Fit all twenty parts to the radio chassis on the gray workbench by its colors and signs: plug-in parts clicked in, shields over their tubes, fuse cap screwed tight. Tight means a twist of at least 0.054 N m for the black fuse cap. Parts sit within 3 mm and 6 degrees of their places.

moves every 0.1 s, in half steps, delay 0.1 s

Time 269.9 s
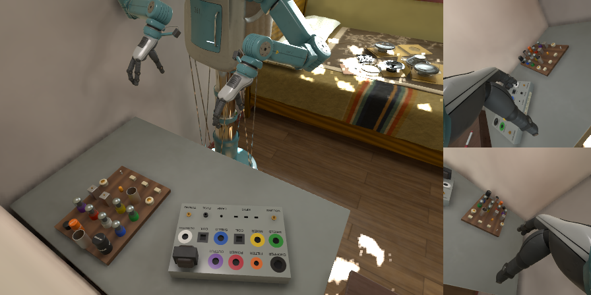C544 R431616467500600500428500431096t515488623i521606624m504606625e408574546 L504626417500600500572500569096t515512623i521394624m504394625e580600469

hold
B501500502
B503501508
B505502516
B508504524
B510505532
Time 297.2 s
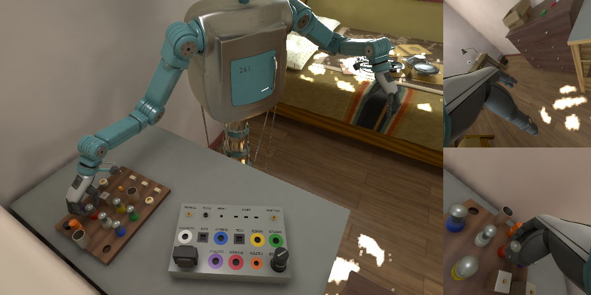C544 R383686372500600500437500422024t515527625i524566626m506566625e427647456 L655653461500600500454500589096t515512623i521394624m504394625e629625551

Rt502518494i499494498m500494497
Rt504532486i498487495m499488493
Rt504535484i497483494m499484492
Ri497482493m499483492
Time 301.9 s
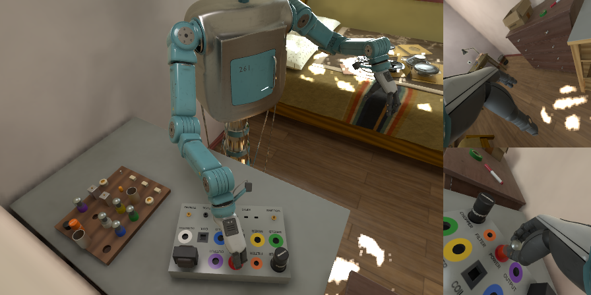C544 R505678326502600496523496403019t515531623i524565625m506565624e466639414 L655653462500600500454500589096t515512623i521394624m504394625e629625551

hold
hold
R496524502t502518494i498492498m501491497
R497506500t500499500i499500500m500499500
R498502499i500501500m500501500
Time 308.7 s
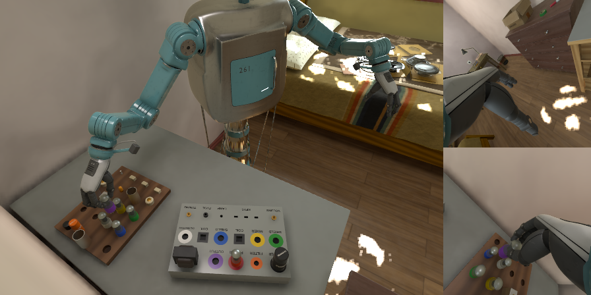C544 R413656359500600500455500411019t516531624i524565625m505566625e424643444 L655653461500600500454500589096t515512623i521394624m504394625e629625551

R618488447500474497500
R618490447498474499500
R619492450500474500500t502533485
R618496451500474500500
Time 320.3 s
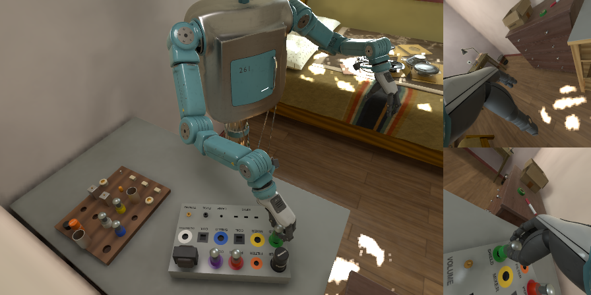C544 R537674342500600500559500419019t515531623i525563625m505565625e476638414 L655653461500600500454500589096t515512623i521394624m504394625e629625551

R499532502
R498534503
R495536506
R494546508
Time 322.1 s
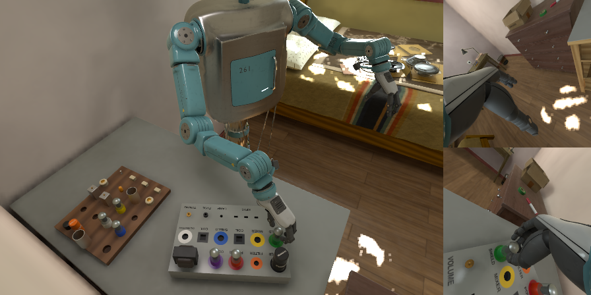C544 R536672342500600500559500419036t514522624i524573625m505575625e475638414 L655653461500600500454500589096t515512623i521394624m504394625e629625551

R416452494500508500500
R386470494500512500500
R371486497500514500500
R369494500500514500500
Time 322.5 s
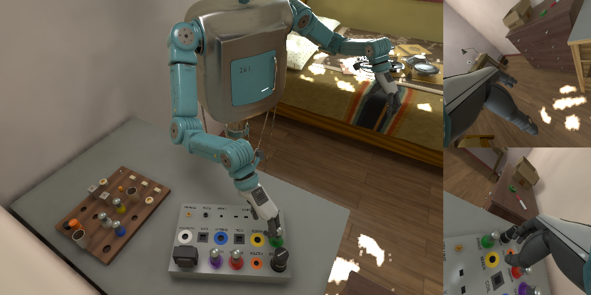C544 R521663340500600500554500416037t515521624i524573625m506573625e465639414 L655653461500600500454500589096t515512623i521394624m504394625e629625551

R368500505502514501500
R369504510502514501500
R369506516502514501500
R370504522500514500500
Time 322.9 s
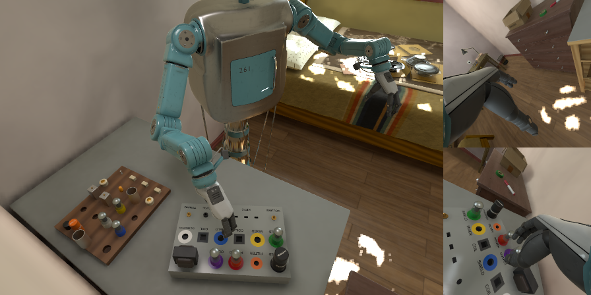C544 R493662341500600500545500411037t515521624i524573625m506573625e447641420 L655653461500600500454500589096t515512623i521394624m504394625e629625551

R371504527500514500500
R371504530502514501500
R373504534502514501500
R376504541502514501500
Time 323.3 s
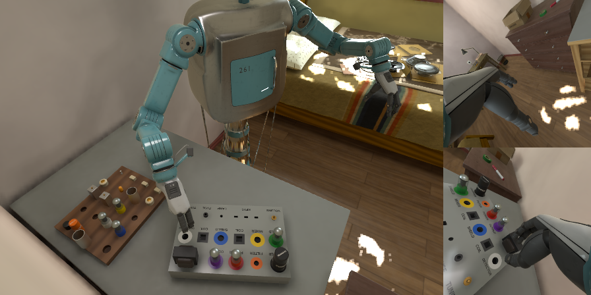C544 R465663347500600500536500407037t515521624i524573625m506573625e430640431 L655653461500600500454500589096t515512623i521394624m504394625e629625551

R378504548500516500500
R378504551500516500500e465500572
R379504556502514501500e474502571
R383506561502514501500
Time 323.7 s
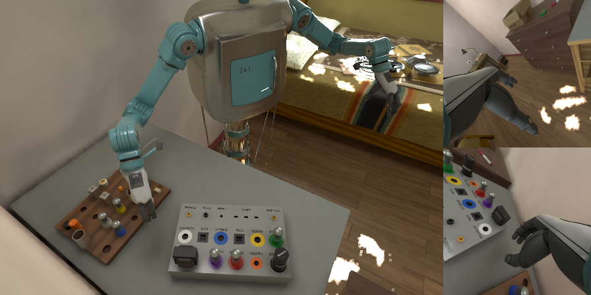C544 R439664356501600499525499403037t515521624i524573625m506573625e419639446 L655653461500600500454500589096t515512623i521394624m504394625e629625551

R387512565502514501500
R391520567502514501500
R403534562502512501500
R422546553500510503500
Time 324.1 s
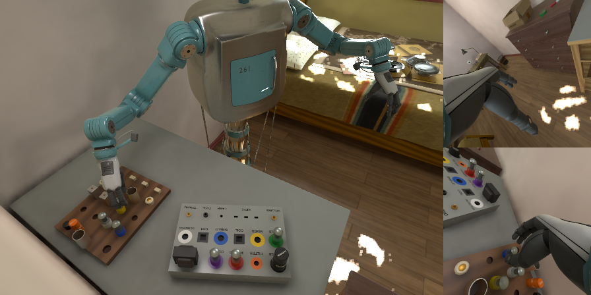C544 R415666370501600500516500401037t515521624i524573625m506573625e416639461 L655653461500600500454500589096t515512623i521394624m504394625e629625551

R453548532
R482538514502504501500
R496524502
R500512500500500500500
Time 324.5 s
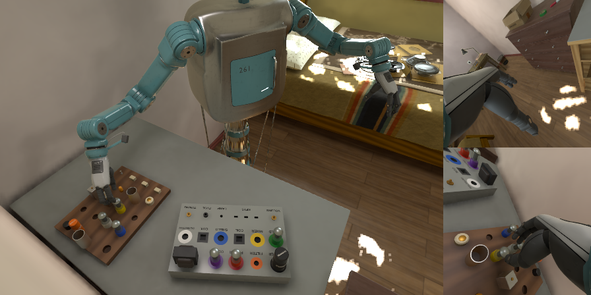C544 R404675377500600500511500401037t515521624i524573625m506573625e417640468 L655653461500600500454500589096t515512623i521394624m504394625e629625551

hold
hold
hold
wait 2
R502526501
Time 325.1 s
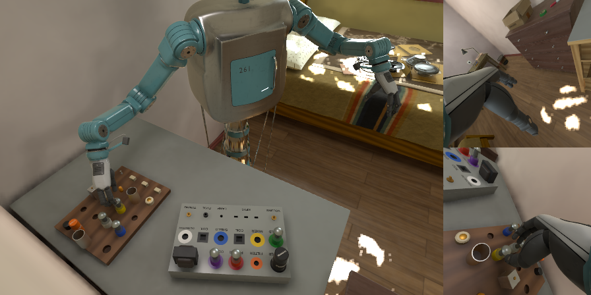C544 R404676377500600500511500401037t515521624i524573625m506573625e417641469 L655653461500600500454500589096t515512623i521394624m504394625e629625551

R502550501
R502550501
R500532500
R500516500
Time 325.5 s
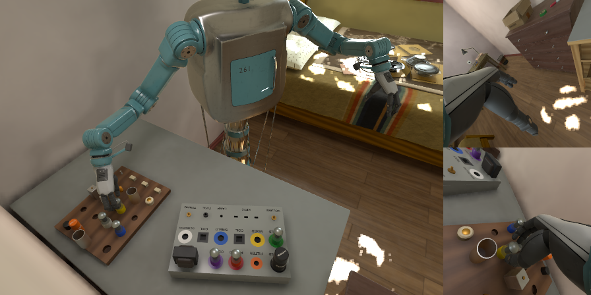C544 R404685378500600500511500401037t515521624i524573625m506573625e419643469 L655653461500600500454500589096t515512623i521394624m504394625e629625551

hold
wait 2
Rt500506500i500495500m500495500
Rt500512500i500489500m500489500
Rt500512500i500488500m500489500
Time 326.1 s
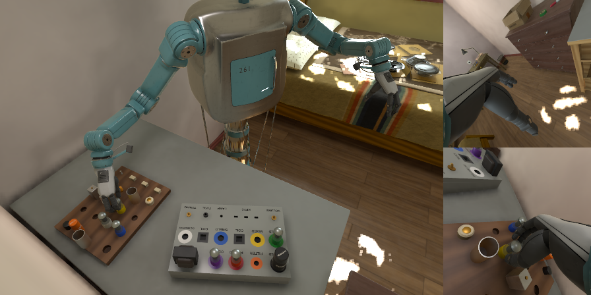C544 R404686378500600500511500401035t515522624i524572625m506572625e420643469 L655653461500600500454500589096t515512623i521394624m504394625e629625551

Rt501505499i499498499m500498499
Rt502516495i498495498m500495497
Rt503528489i498490496m500489495
Rt503532486i498485495m499485493
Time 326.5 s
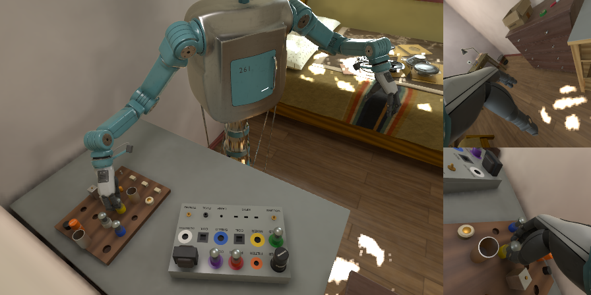C544 R404686378500600500511500401022t515529624i524566625m506566625e420643469 L655653461500600500454500589096t515512623i521394624m504394625e629625551

Ri498484494m499484493
R500488500t503531486i497482494m499482492
R500466500
R514448488t503528488i498483494m500484493
